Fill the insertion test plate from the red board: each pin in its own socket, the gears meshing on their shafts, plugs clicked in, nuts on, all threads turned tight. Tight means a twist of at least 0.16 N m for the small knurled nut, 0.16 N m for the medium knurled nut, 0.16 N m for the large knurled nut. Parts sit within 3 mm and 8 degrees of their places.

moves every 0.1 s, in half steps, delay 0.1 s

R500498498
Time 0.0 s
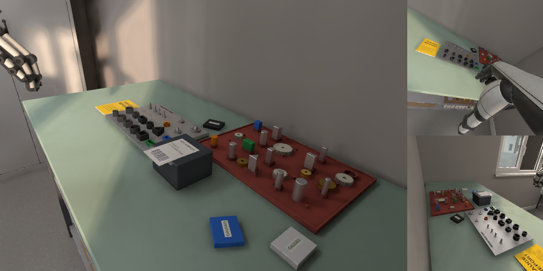C528 R382544392501600500596499529136t521485675i530648677m506649678r482650673l460647646e304440295

B502498501
B507494505
B514488509
B522482514
B529476518
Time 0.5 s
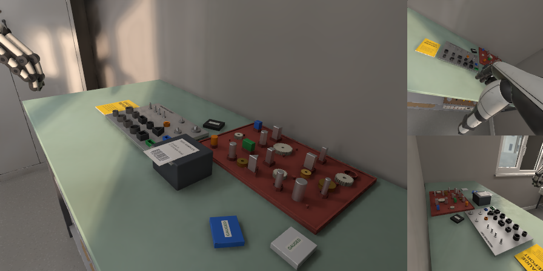C528 R384544391501600500595499531136t521484675i530648677m506649678r482650673l460647646e308440293

B534471522
B540467525
B545464529
B549461531
B551458533
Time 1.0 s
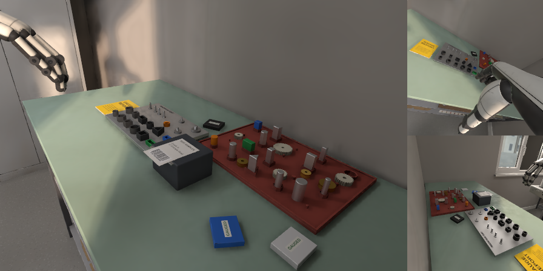C528 R402544390501600500591499541136t521484675i530648677m506649678r482650673l460647646e338440284

B552457533
B555456535
B554457534
B553458534
B550459532
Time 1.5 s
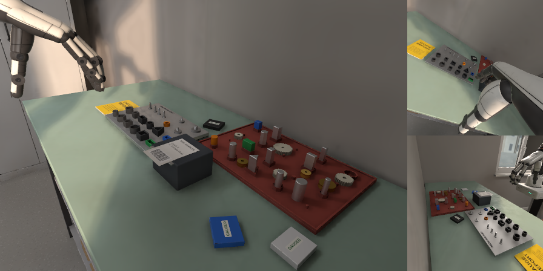C528 R422544390501600500586500551136t521484675i530648677m506649678r482650673l460647646e367440278

B547462530
B543465527
B538469524
B532473521
B525479517
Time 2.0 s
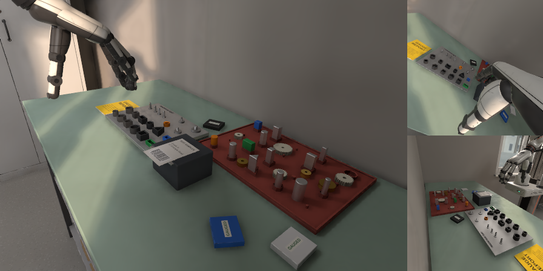C528 R440544392500600500580500559136t521484675i530648677m506649678r482650673l460647646e397440275

B519484513
B512490508
hold
hold
hold
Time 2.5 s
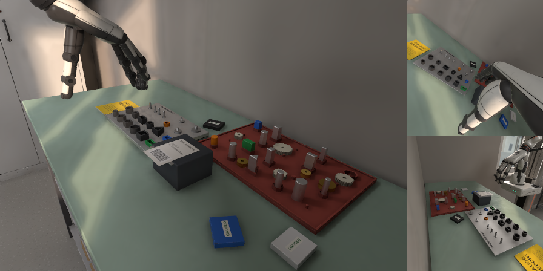C528 R444544394500600500578500562136t521484675i530648677m506649678r482650673l460647646e408440275

R500504498
R502516498e500518500
R502532498e500536498
R500544496e500544500
R500546498e500540502
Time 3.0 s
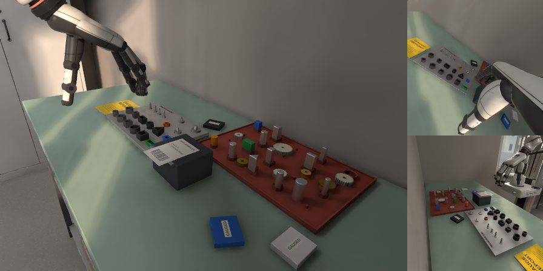C528 R444550394501600500578500562136t521484675i530648677m506649678r482650673l460647646e408446275

R500542498e500540502
R500528498e500538496
hold
hold
hold
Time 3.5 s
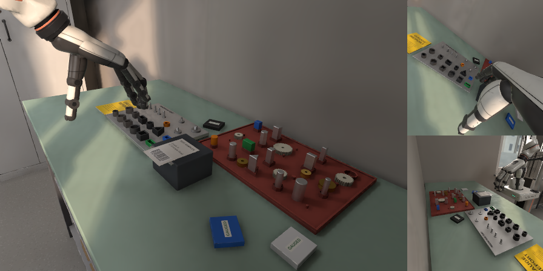C528 R444557394501600500578499562136t521484675i530648677m506649678r482650673l460647646e408454275

hold
hold
hold
Ri498500500m500488500r500497501
Ri496500500m500457491r500465500l501486506
Ri493500499m501426462r501423476l505444506
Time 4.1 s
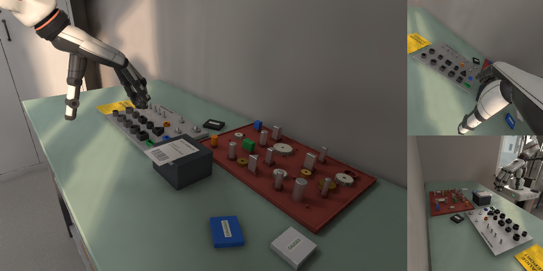C528 R444557394501600500578500562133t521485675i528648677m506629676r482637674l460643648e408453275

Ri494500499m503434441r503421439l510414475
Rm507465444r504454427l508433440
Rm502490474r502488453l504472440
Rm500498488l500498471
Rl501500493
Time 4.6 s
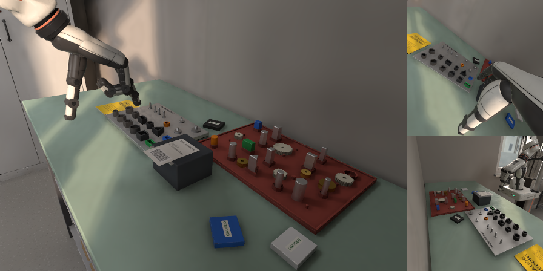C528 R444557394501600500578499562099t521484675i522648676m509562610r486557596l469554590e408453275

Rr500500498l501500497
Rt500501500i500495501l501501495
R504490496t500506501i500486502
R510480497t500511501i500482501
R526480494t500515501i500485501
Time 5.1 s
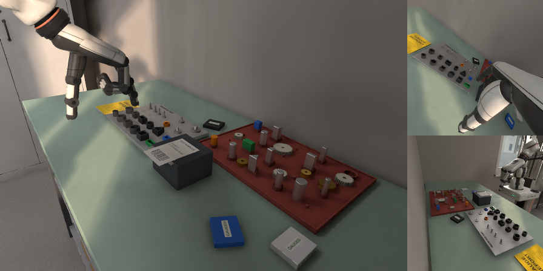C528 R445555393501600500578499562085t522491676i522634678m509562606r486557594l470555585e408453274

R545486489t500513500i500487500
R561496484t500512500i500486500
R571504480t500512500i500488500
R579510479t500512500i500487500
R582510477t500511500i500488500
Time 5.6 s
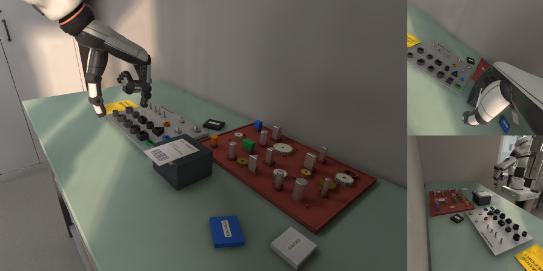C528 R461555389500600500578500562053t522513677i522612678m509562606r486557594l470555585e408453274

R586508477t500511500i500488500
R588508477500502498500t500511500i500489500
R586510477t500510500i500496500
R586512477t499510500i499496500
R588510477502502498500t499506500i499500500
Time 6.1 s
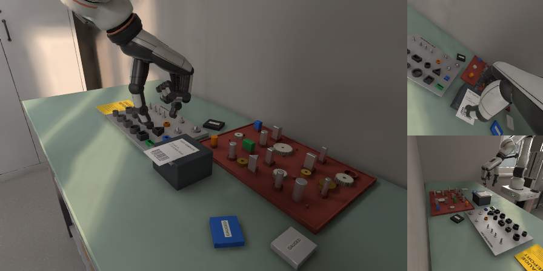C528 R482557384499600499578501562031t522528677i522599678m509562606r486557594l470555585e409453278

R586510477t501506499i501490498m500500498r500500498l500500498
R584508477t500502500i500498500m499500500r501500500l500500499
R586510477t500502500i500499500r500500501
R586510477t501511498i501492498m500500498r500501498l501501498
R586510477t500502500i499501500m500501500r499500500l500500501
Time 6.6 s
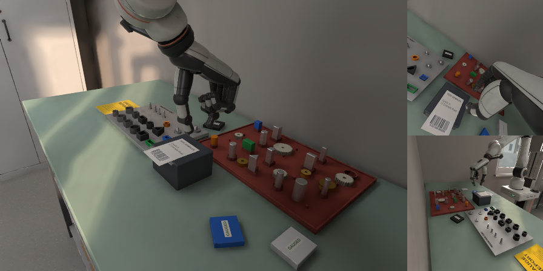C528 R505560379499600500579501562022t521535676i522594678m509561605r486557594l470555584e417454286

R584510477500502498500t500503500i500498500m500501500l500500501
R586510477t499496501i499506501m500500502
R584510477m500500501
R586510477
R584510477
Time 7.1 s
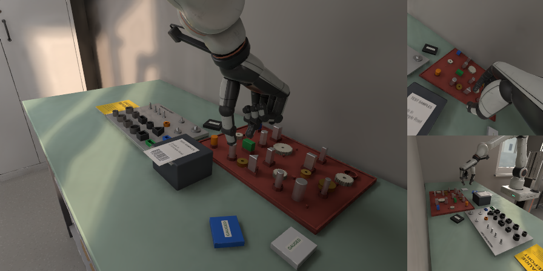C528 R531564372499600500579501561021t521537676i522596678m509562606r485557594l469556584e432458294

R582510477
R584510477
R583510479
R583510479
R579510479
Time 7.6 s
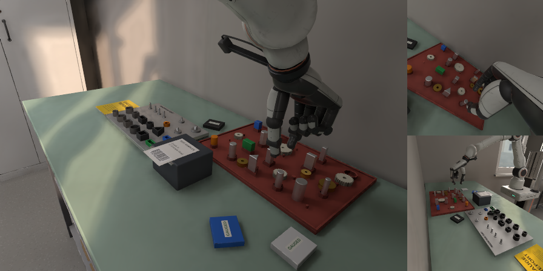C528 R554567366499600499579501561021t521537676i522596678m509562606r485557594l469556584e447465298

R575508478502502498500
R571508480
R563508484500502498500
R557510485
R541514490
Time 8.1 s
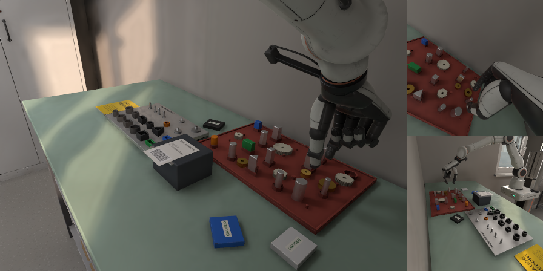C528 R571569362499600500580501560021t521537676i522596678m509562606r485557594l469556584e458472299

R524516493
R510510497
R502502498
hold
hold
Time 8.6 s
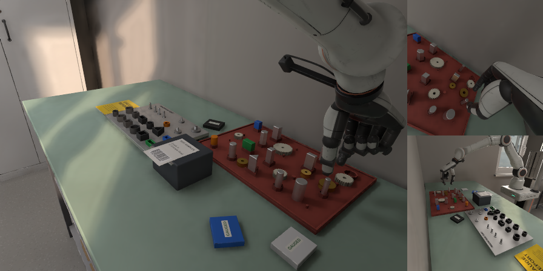C528 R576572361499600500580501560021t521537676i522596678m509562606r485557594l469556584e463475300

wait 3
R498496498
hold
hold
R498498500
Rt500501500
R496508498t500505500i499497500
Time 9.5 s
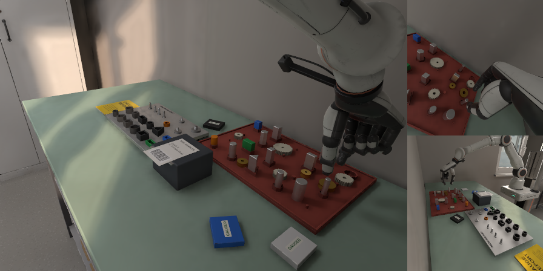C528 R576572361500600500580501560021t521537676i522596678m509562606r485557594l469556584e463475300

R494520496
R494526496t500504500i500497500
R496526498t500504500i500496500
R496526498i500496500
R496526498t500503500i500496500
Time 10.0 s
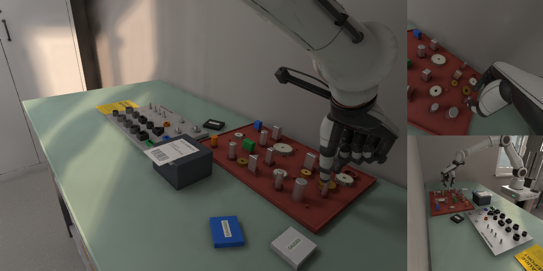C528 R575579360499600500580501560011t522544676i522591678m509562605r485557594l469556584e464476300

R498524498t500503500i500496500
R498522498t499503500i500496500
R500514500t500503500i501495500m499500500
Rt500504500i501495500
R498498500t500504500i501495500
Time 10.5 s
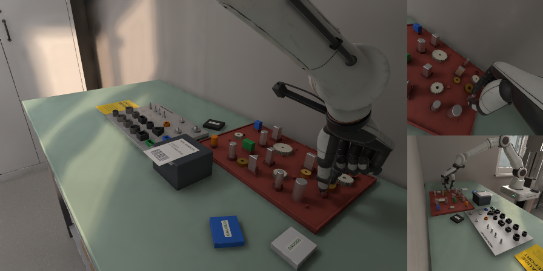C528 R576584360499600500580501560004t521548676i523585678m508562605r485557594l469556584e465478301

Rt500504500i501496500
Rt500504500i500495500m501500500
Rt500502499i499497499
Rt501507497i501492497m501500497r500501497l501500498
Rt501513495i502487495m500499495r500500496l501501496
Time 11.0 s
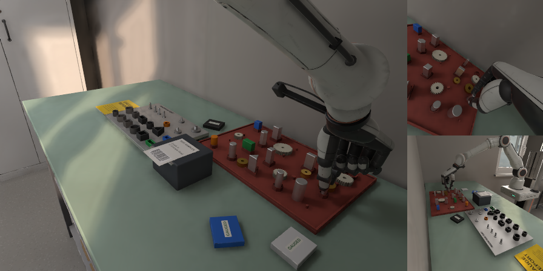C528 R575584360500600500580500560000t521551676i523580678m509562605r485557593l470556584e465478301

Rt501514495r500500496
R498484498t501514496i502487495m500500495r500500496l501501496
R498466498m500500495r500501496l501501497
R498442500m500500496r500501496l501501497
R498428500m500500496r500501496l500501497
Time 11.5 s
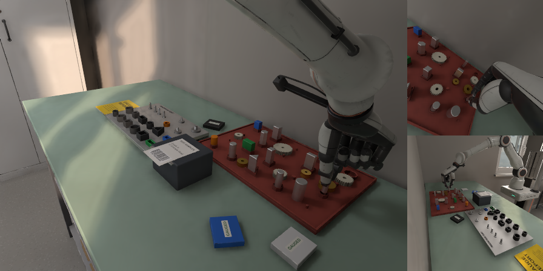C528 R575579360500600500580500560000t521552676i523580678m509562597r486558587l470557578e464477300

R481424513m500500496r500501496l500501497
R458430528500500500500m500500496r500501496l500501497
R433452542m500500496r500501497l500501497
R417474553
R410494559m500502498r499502498
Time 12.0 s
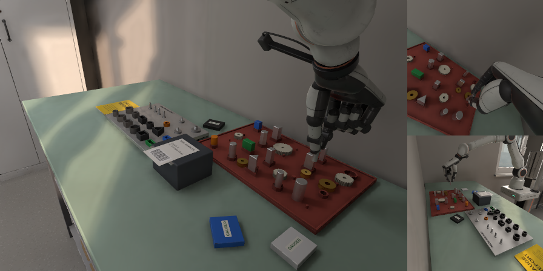C528 R563563369500600500580499560000t521552676i523580678m509562591r486559581l469559573e452468300

R410500561
R408502561
R408502561
R410502559
R408502559
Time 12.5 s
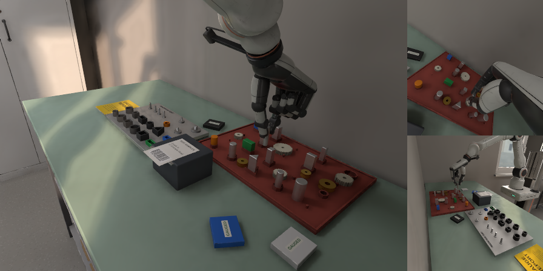C528 R541563384501600500580499560000t521552676i523580678m509564590r485560580l469559572e442463301

R406502559
R408502559
R408504561
R410502559
R408504559
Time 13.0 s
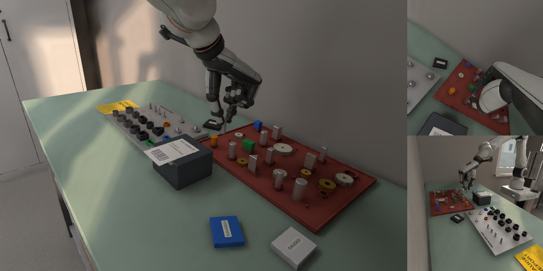C528 R516565401501600500580499560000t521552676i523580678m509564590r485560580l469559572e432461304

R408502559
R408502559
R408502557
R410504557
R410504559
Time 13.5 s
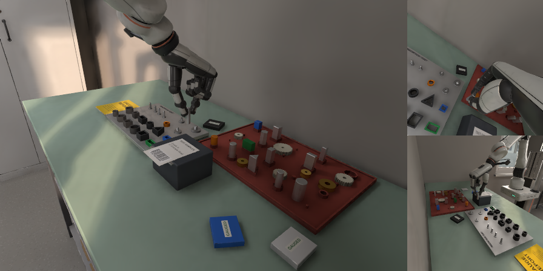C528 R490566419501600500580499560000t521552676i523580678m509564590r485560580l469559572e424461310

R408502559
R410502557
R408502557
R410502557
R410502557
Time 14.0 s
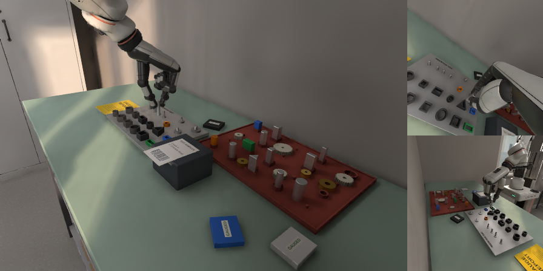C528 R465567436500600500580500560000t521552676i523580678m509564590r485560580l469559572e419464319

R408502557
R410502557
R410502559
R410504557
R415504555
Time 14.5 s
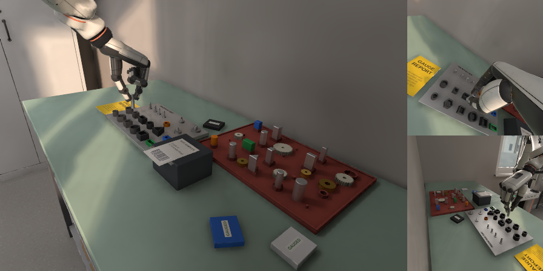C528 R441568452500600500580500560000t521552676i523580678m509564590r485560580l469559572e411471331

R423502548
R431502544
R448508533
R465516522
R481512509
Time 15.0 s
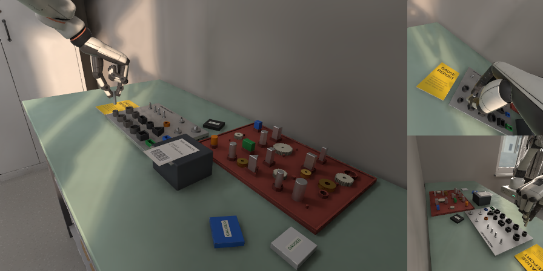C528 R425570463500600500580500560000t521552676i523580678m509564590r485560580l469559572e406478339

hold
R500498498502500502500
hold
hold
R502502496502500500500
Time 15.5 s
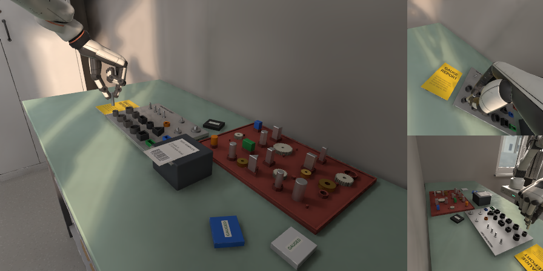C528 R424572464499600500580500560000t521552676i523580678m509564590r485560580l469559572e405480340

R502508496504500498500
R502512498504500498500
R502512500504500498500
R502512498504500498500
R502512498
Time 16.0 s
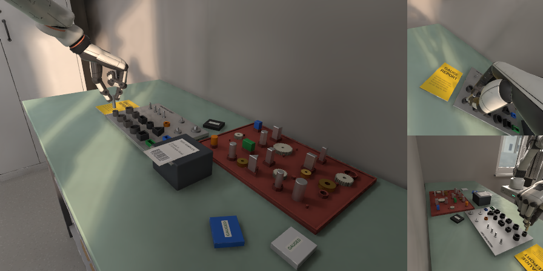C528 R424575465501600504580497560000t521552676i523580678m509564590r485560580l469559572e405480340

R500510498
R500512496
R500514496
R500516498
R500518498
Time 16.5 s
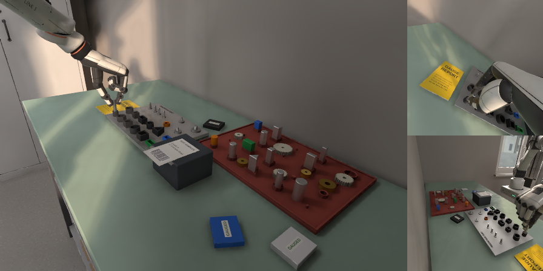C528 R425579465501600504580497560000t521552676i523580678m509564590r485560580l469559572e405481341

R500516498
R500510496
R500506498
hold
hold
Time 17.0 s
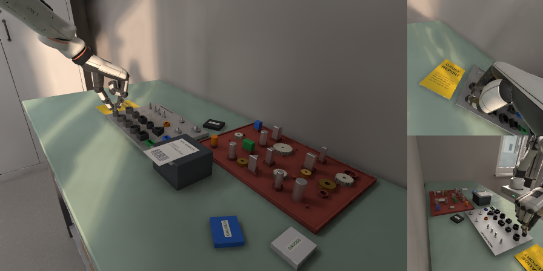C528 R425582465501600504580497560000t521552676i523580677m509564590r485560580l469559572e405482342

Rt500512496i502489496m500500499
Rt500505499i501495499
Rt500499500i500501500m500500501
Rm500500501
Rt500499500i499501500
Rt501498500i500502500
Rt501496500i500504500
Rt501490500i499511500m500500503r500500504l501497504
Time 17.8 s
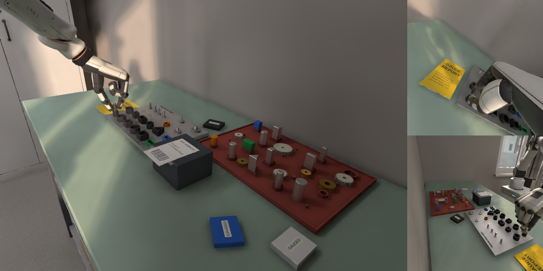C528 R425583465501600504580497560003t521549676i523582678m510564590r485560580l469559572e405482342

Rt500489500i499512500m500496507r500498505l500498504
Ri499509500m499499505r500497510l501498508
Rm499497506r500500506l501499505
Rm500498506r500501505
Rr500500503l500500502
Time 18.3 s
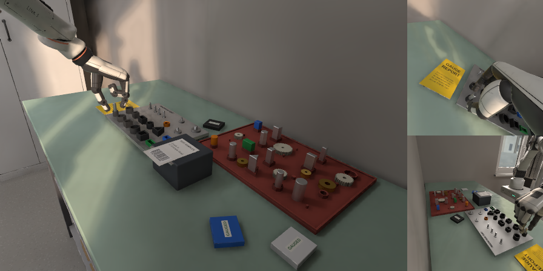C528 R425583465501600504580497560019t521538676i522595678m509560599r486558589l469556581e405482342

R500498496m500500503l500500502
Rm500501502r500499502l501500502
Rm500501502r500499502l501500502
Rm500501502
R504488494m499501502l500499501
R513474491m499502502
